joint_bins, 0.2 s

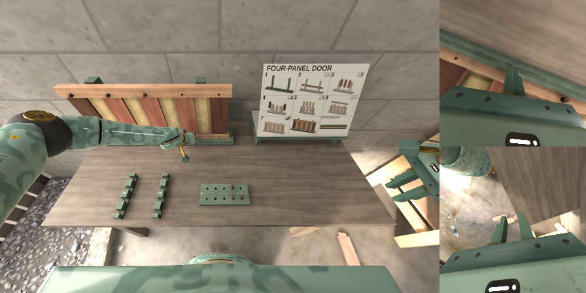R joints 114 104 -104 132 -130 116 -89, 286 -438 248, 0 0 -100, 98 -19 0, 24. L joints 86 26 -120 80 -151 40 -94, 614 142 48, 58 -16 -80, 0 98 -20, 0. Torso joints 336. Base. Head 0 51. Camera 142 0 606, 62 0 -78, 0 -100 0

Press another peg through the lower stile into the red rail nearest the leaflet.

128 127 128 127 128 128 128 56 128 124 128 118 138 122 122 0 128 128 128 128 128 128
